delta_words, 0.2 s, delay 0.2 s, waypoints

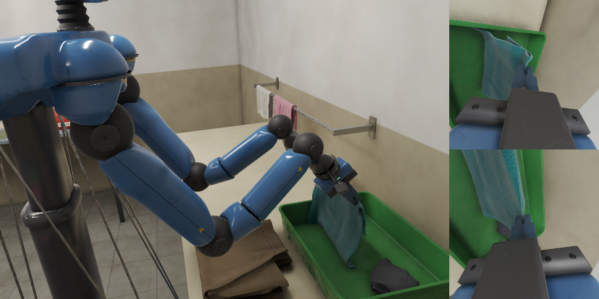R 323 480 802, 61 78 14, 76 -63 17, 4. L 283 480 981, 61 78 14, 76 -63 17, 4. Base. Camera 702, -3 36 93, 100 7 0

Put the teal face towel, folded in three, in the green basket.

R left 35 down 32 near 9 tipaway 0 close 3 L left 36 down 33 near 8 tipleft 1 close 3 B500501500
